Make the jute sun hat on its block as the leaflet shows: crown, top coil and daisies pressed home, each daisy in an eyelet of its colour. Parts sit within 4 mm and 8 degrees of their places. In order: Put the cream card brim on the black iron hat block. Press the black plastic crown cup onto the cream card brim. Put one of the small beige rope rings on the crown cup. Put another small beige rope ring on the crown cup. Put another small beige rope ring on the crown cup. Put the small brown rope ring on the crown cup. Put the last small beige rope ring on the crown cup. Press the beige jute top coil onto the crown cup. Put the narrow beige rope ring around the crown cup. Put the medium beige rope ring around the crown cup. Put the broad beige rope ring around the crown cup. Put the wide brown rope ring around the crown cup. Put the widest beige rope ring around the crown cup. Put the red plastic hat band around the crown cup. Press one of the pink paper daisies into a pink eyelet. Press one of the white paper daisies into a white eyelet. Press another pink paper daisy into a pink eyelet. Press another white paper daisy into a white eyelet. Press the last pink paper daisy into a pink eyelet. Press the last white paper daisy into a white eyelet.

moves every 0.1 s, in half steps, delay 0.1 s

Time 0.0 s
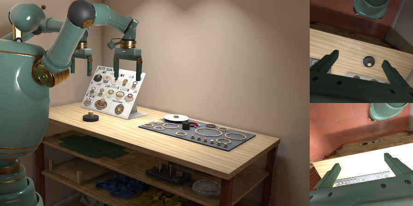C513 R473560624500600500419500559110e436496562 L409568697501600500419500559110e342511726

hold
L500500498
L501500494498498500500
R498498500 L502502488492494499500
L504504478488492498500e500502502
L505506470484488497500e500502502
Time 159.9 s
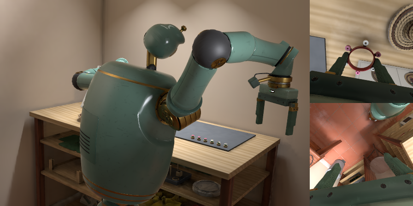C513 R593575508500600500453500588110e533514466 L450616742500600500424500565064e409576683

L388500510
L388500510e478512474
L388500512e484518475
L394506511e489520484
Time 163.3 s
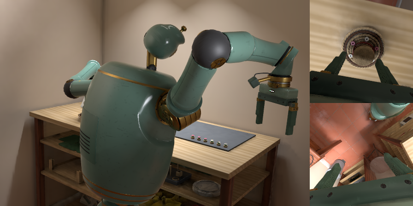C513 R593575508500600500453500588110e533514466 L418618743500600501424499565075e403582674

L588484451498500500460e488482488
L595496448498500500460e493482495
L595500448498500500486e496482499
L595502448498500498500e501482506
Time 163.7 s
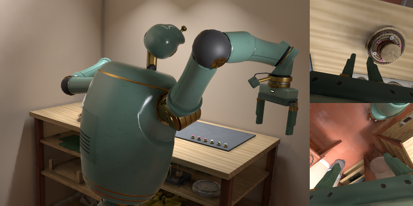C513 R593574508500600500453500588110e533514466 L438616733499600501424498565024e401577672

L595502448e508486514
L597500449e512486521
L597500449e519486528
L595500448e526482535
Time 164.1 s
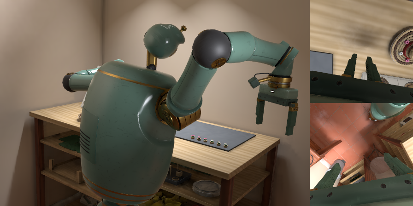C513 R593575508500600500453500588110e533514466 L458616722499600501424499565024e403574676

L595500448e531484540
L597500451e538484546
L597500451e549484552
L597500449e555486553
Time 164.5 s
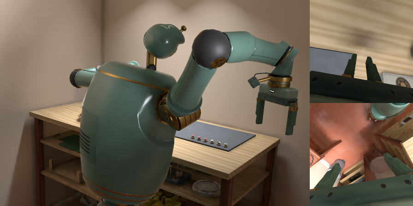C513 R593575508500600500453500588110e533514466 L479616711499600501424499565024e412570686

L595500448e565488555
L595500450
L597498451
L597500449
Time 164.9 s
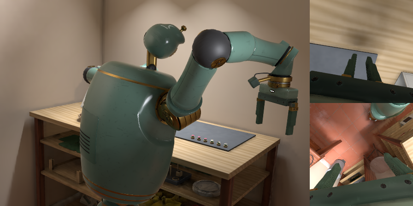C513 R593575508500600500453500588110e533514466 L499616701499600501424499565024e428567698

L597500449
L595500450
L595500450
L597498449
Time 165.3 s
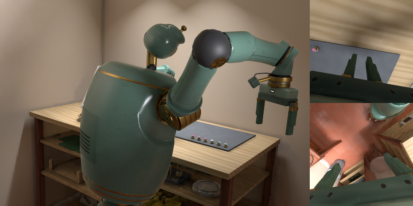C513 R593575508500600500453500588110e533514466 L520616690499600500424499565024e450566706

L597498449
L597500451e609486504
L597500451
L597504451
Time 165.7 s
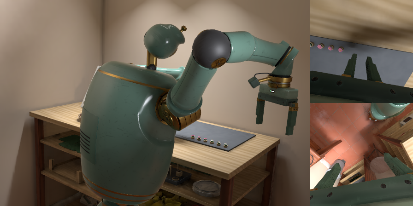C513 R593575508500600500453500588110e533514466 L541616679499600500424499565024e475563707

L595512450
L581528458
L563548469
L538546481
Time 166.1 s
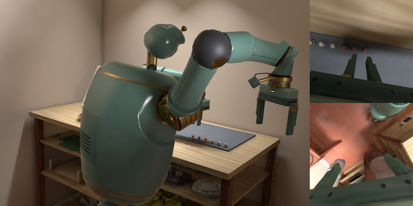C513 R593575508500600500453500588110e533514466 L558623670499600500424499565024e494565703

L516524491
hold
hold
hold
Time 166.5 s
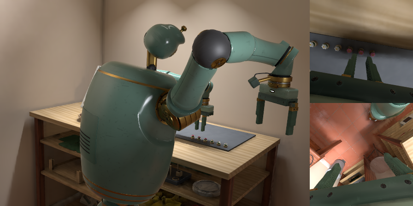C513 R593575508500600500453500588110e533514466 L560626669500600500424500565024e496567702

hold
L502522502
L504544503
L502548500
L500536500
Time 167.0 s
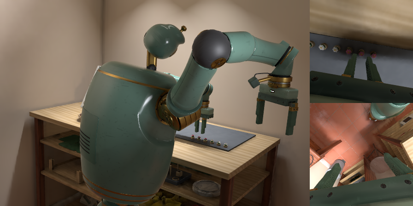C513 R593575508500600500453500588110e533514466 L561632669500600500424500565024e496571702

L498518500
L498506500
hold
L500498500500500500476
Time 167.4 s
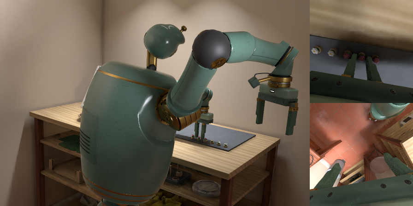C513 R593575508500600500453500588110e533514466 L561636669500600500424500565024e496573702

hold
hold
hold
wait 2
L500478500
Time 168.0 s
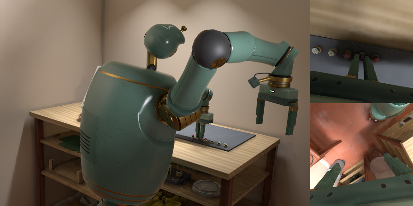C513 R593575508500600500453500588110e533514466 L561636669500600500424500565013e496573702

L498452502
L486428508
L470416517
L447430531
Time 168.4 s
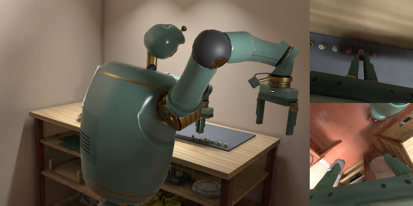C513 R593575508500600500453500588110e533514466 L558622671501600501424500565013e493565703

L425456545
L413480553
L409494554
L407498554
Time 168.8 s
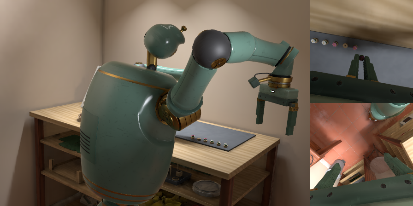C513 R593575508500600500453500588110e533514466 L540616682501600500424500565013e472563708

L406500556
L406500556
L406500556
L406500556
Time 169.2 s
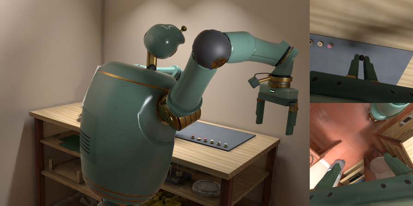C513 R593575508500600500453500588110e533514466 L523616692501600500424500565013e449565706

L406500556
L406500556
L408500556
L408500556
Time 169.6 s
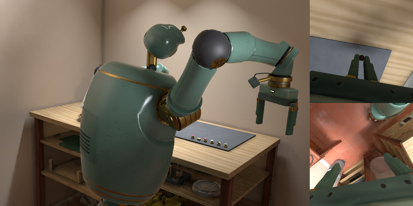C513 R593575508500600500453500588110e533514466 L503616704501600500424500565013e429567699

L406500556
L406500556e437514456
L407500554
L409500554
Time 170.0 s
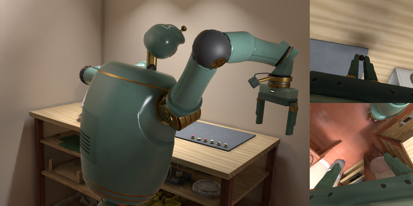C513 R593575508500600500453500588110e533514466 L483616716500600500424500565013e414570689

L408500556
L408498556e469516468
L408498556e476518473
L408500556e482514478
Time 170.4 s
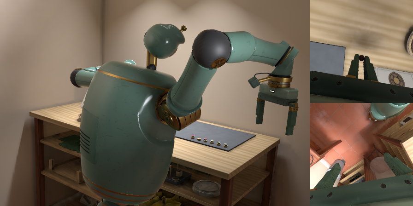C513 R593575508500600500453500588110e533514466 L463616728500600500424501565013e407573682

L408500556e487512483
L408500556e494514491
L408498556e499514496
L408498556e504508503
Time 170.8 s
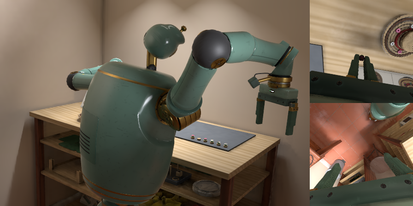C513 R593575508500600500453500588110e533514466 L444616740501600499424501565013e406575680

L408500556e509508508
L413506553e515510517
L424514547
L454516530
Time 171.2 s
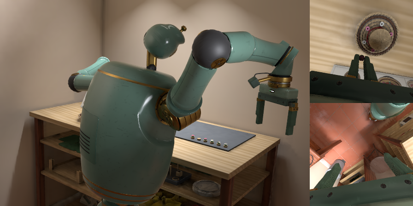C513 R593575508500600500453500588110e533514466 L425617751501600499424501565013e409577683

L484512511
L500506502
hold
hold
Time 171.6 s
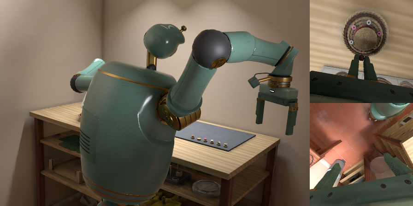C513 R593575508500600500453500588110e533514466 L421620754500600500424500565013e409577683

hold
L500516500
L500534502
L500540502
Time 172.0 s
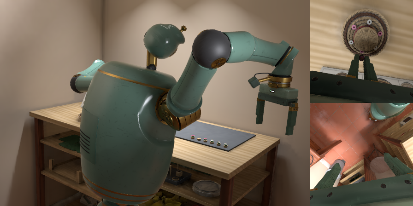C513 R593575508500600500453500588110e533514466 L421623754500600500424500565013e410578683

L500536500e501518496
L498524500
L498516500
L500514498
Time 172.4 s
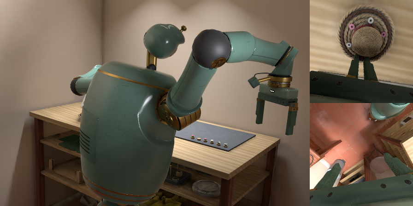C513 R593575508500600500453500588110e533514466 L421629754500600500424500565013e410581683

L500512498
hold
hold
L500500500
L500494500
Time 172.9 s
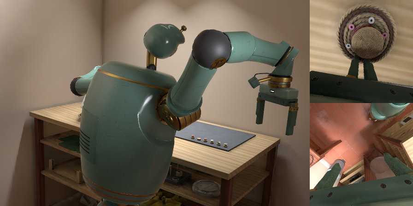C513 R593575508500600500453500588110e533514466 L421630754500600500424500565013e410581682

L500492500
hold
hold
hold
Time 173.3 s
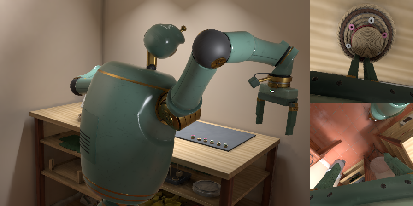C513 R593575508500600500453500588110e533514466 L421629754500600500424500565013e410581683

L500502500
L500506500500500500515
L498504500500500500508
L498502500
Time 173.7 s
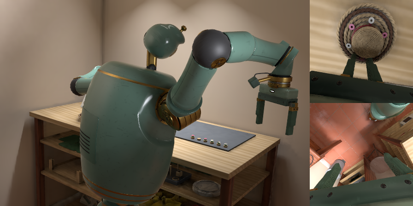C513 R593575508500600500453500588110e533514466 L421630754500600500424500565028e410581683

hold
L500498500
L502490500
L502480500
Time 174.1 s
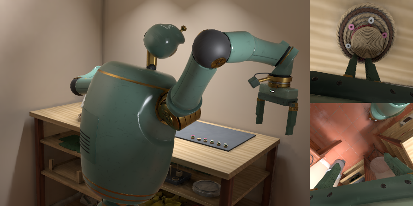C513 R593575508500600500453500588110e533514466 L421630754500600500424500565021e410581683

L502460502
L505446497e500486502
L532446480500504500500e492490497
L562454461500510500503e484490487
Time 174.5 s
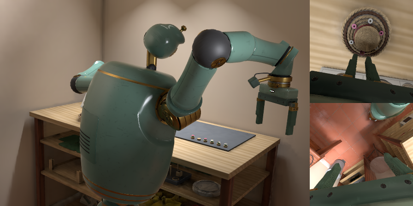C513 R593575508500600500453500588110e533514466 L424620753500600500425500566021e409578683

Re502498498 L583472448500514500500e484488485
L590490441498516500500e488490488
L592500440498516500500e493494493
L594502440498516498500e498490500
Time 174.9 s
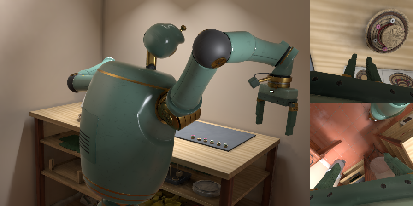C513 R593575508500600500453500588110e533514466 L442616741499600501432498574024e406576680

L595500438496516497500e505490507
L593500438496516497500e512492514
L595502438498516500500e518492522
L594500440498516500500e524488527
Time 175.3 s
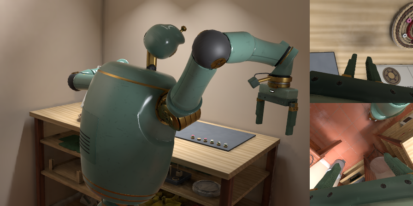C513 R593575508500600500453500588110e533514466 L463616728499600501441499581024e408574682

L592500440498514498500e527486529
L595502438498514498500e534488535
L595500438498516500500e543486541
L594500440498516500500e553482544
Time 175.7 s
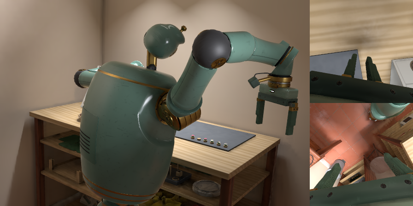C513 R593575508500600500453500588110e533514466 L483616716499600501451499587024e416571690

L594500440498516498500e563484546
L595500438498516498500
L593500438498516500500
L592500440498516500500
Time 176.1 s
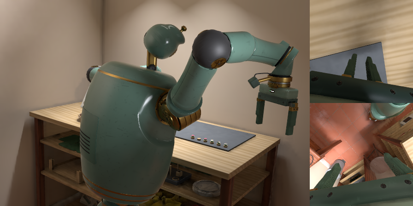C513 R593575508500600500453500588110e533514466 L503616703499600501461499592024e431567700

L594500440498516498500
L594500440498516498500
L594500440500516498500e607482524
L592500440500516498500e611478514
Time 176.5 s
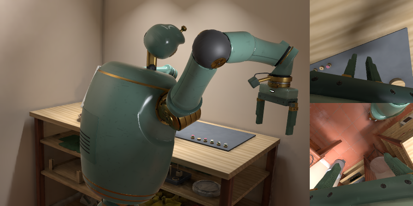C513 R593575508500600500453500588110e533514466 L523616690499600500473500596024e453564707

L592498440500514498500
L592498440498514498500
L594500440498516498500
L594500440498516498500
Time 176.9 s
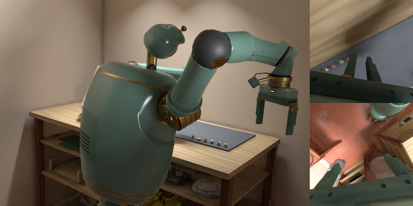C513 R593575508500600500453500588110e533514466 L544616678500600500483500599024e477561707

L594500440500516498500
L594502440500516498500
L592508440500518498500
L588518443498520498500
